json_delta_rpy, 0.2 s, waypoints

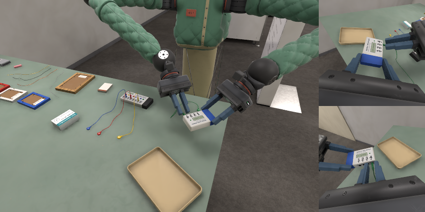R 951 95 933, 67 53 -52, 62 -78 -1, 17. L 944 185 931, 50 -64 -58, -79 -62 0, 59. Camera 1445 188 1352, -73 -27 -62, -32 95 -3

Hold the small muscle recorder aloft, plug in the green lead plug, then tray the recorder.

{"right": {"position": {"x": -9.0, "y": -7.0, "z": -0.3}}, "left": {"position": {"x": -0.1, "y": -0.2, "z": 0.4}, "rotation": {"roll": -0.1, "pitch": -0.1, "yaw": 0.0}, "grip": 0.41}}
